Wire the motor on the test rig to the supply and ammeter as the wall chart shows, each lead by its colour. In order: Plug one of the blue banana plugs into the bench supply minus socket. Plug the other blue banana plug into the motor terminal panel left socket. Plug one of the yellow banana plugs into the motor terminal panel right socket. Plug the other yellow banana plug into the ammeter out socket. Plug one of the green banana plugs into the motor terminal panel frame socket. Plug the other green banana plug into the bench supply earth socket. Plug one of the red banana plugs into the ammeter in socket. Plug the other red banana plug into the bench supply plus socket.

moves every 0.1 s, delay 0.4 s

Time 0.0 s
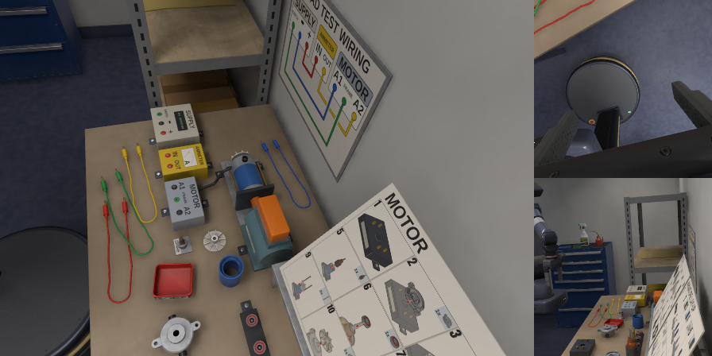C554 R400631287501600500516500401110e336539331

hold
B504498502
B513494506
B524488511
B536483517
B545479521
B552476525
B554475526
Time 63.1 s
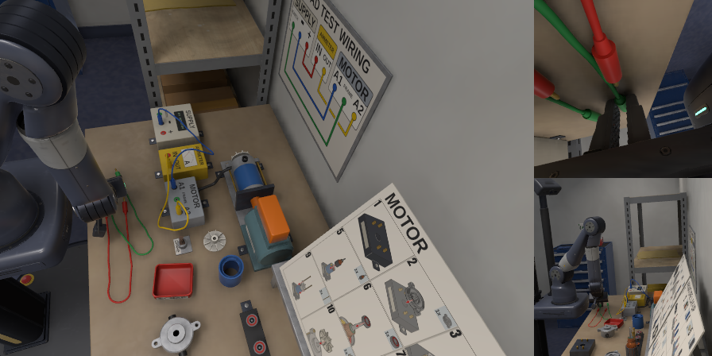C554 R414689370469571563410500456011e439563333

R526480485490486476500
R533479484488482472500
R536480484487480471500
R536482485486480472500
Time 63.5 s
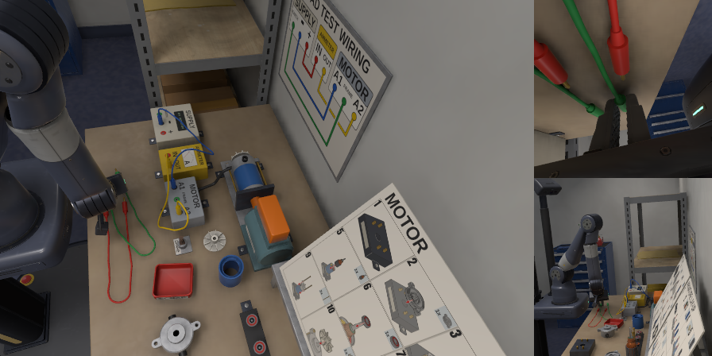C554 R417685367474578557415509448011e426553334

R536483487485480473500
R535484489485480474500
R533486490486480476500
R531486492487480477500
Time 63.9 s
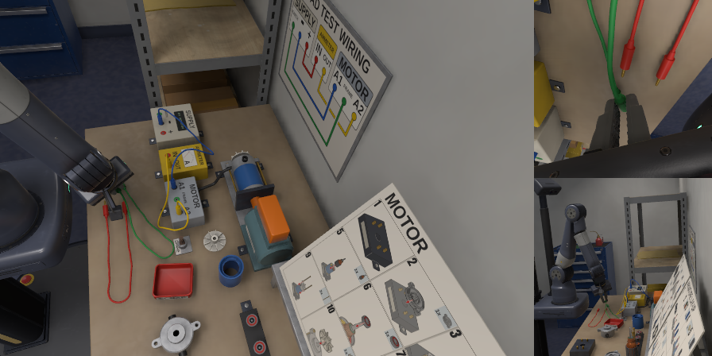C554 R432676360497593536441527424011e402541336

R529487494488481478500
R525488495489483480500
R522489496491484482500
R519491497493485484500
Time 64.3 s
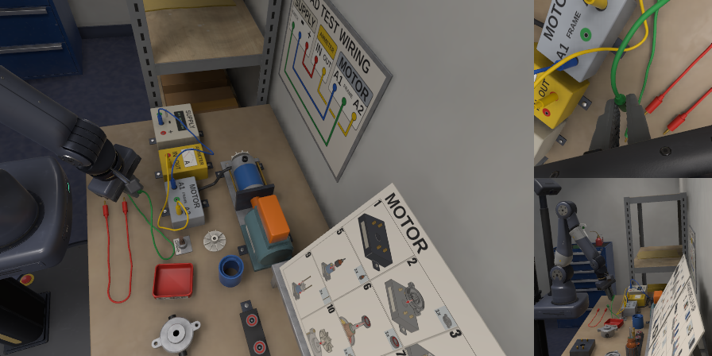C554 R447669355525595518478523405011e392539336

R516493497494486486500
R512494499496488489500
R509495500498490491500
R510495500499489491500
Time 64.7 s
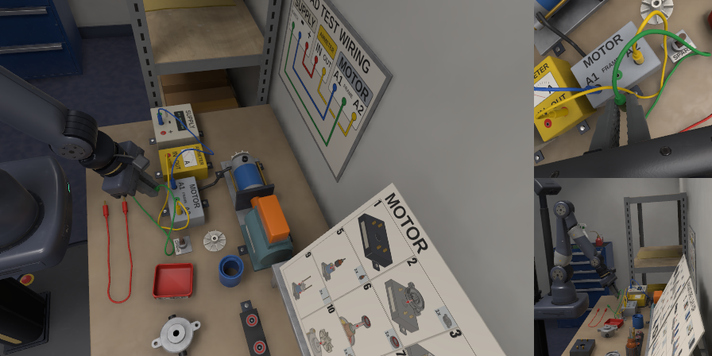C554 R457664353548587513509510401011e390539336

R510495501499486490500
R509498503499485491500
R506502505500484492500
R502507505502485496500
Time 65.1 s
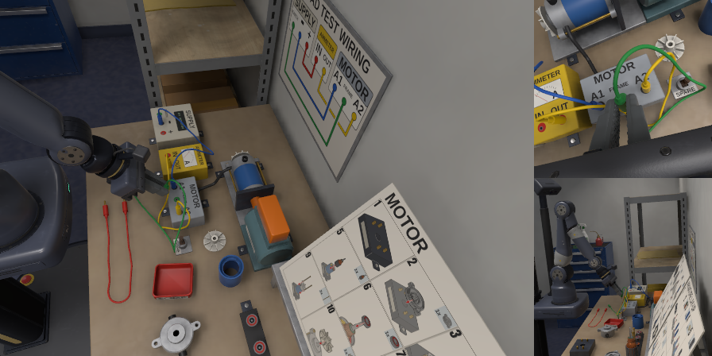C554 R462661353559579517527501404011e393539335

R498512504503488499500
R498512503502492501500
R499509501501496501500
R499505500501498501500
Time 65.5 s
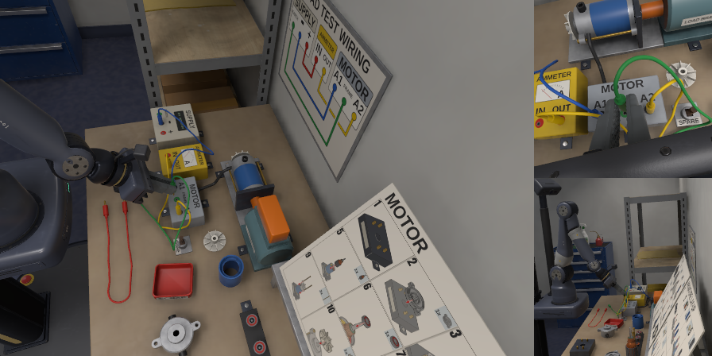C554 R466661355563571531548495412011e401541334

hold
hold
hold
R500501500
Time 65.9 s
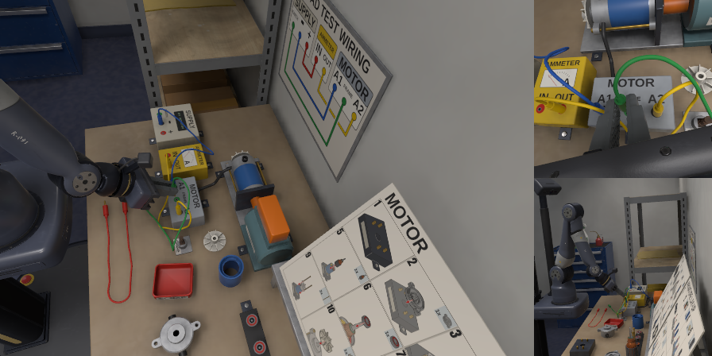C554 R465666356559571539557498418011e408543332

R501503500
R502505500
R502505500
R501505500
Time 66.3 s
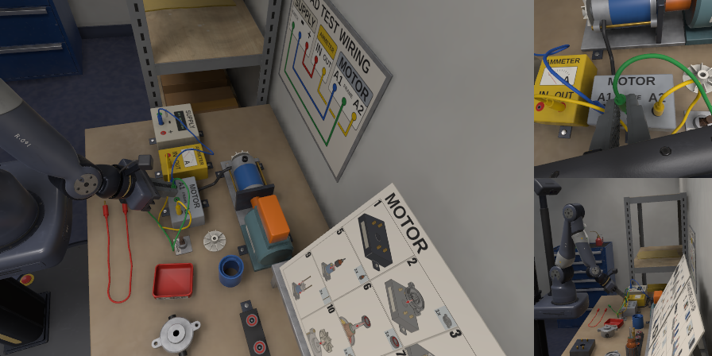C554 R465667356558571540557499418011e409544332

R500505500
R499505500
R499505499
R499505499
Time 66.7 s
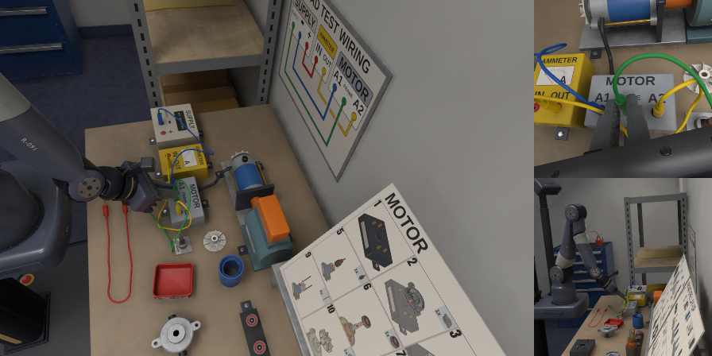C554 R466669356558571540557499418011e412545333

R500505500
R500506500
R500507500
R500506500
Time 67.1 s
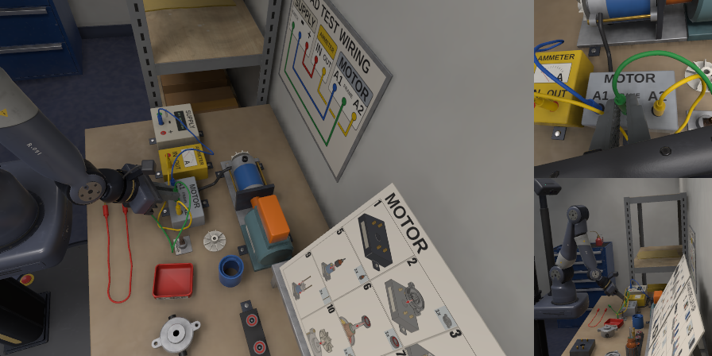C554 R466671356559570540557499418011e416547333

R500508499
R500510499
R500511500
R500510500
